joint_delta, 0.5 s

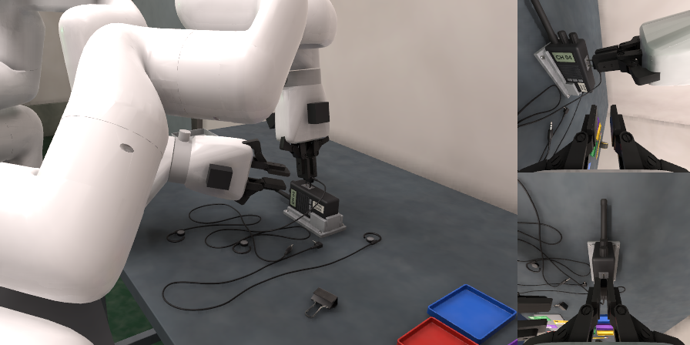R joints 44 43 -3 56 -8 88 -54, 556 66 108, 2 -21 -98, 99 12 0, 8. L joints 50 19 6 151 40 -71 82, 461 27 114, 93 -30 -21, 20 -7 98, 18. Camera 94 -611 417, 43 82 -37, 89 -46 3

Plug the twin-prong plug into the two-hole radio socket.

R499500501520500481502492
